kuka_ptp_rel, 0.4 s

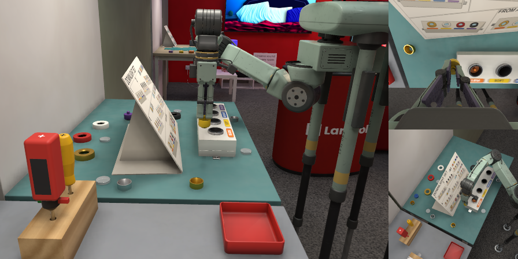R joints 34 110 -66 114 119 -102 87, 568 189 149, 1 1 -100, 0 -100 -1, 10. Torso joints 606. Base. Camera 607 1075 413, -1 -94 -34, -100 0 3

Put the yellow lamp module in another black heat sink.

PTP_REL {A1 15.96, A2 -3.01, A3 5.29, A4 8.64, A5 2.37, A6 -1.51, A7 -6.46}
GRIP(6.1)
